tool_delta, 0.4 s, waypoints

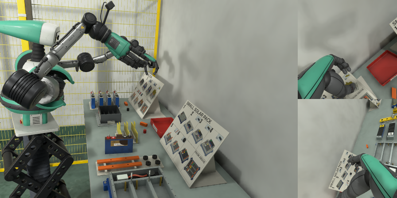R -35 133 965, 63 35 69, 56 42 -72, 96, tips 15 -12 123, 21 106 124, 4 106 125, -13 107 122, -28 104 102. L 35 345 1539, 7 100 1, -99 7 -16, 34, tips 15 -22 125, 23 -71 126, 7 -72 126, -10 -41 66, -21 -39 60. Base. Camera 700, 2 33 95, 100 -7 0

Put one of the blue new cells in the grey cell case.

R499494500500500500500 L493505494500500500501t500501500i500501501m500500500r500500500l500500500 B500500500
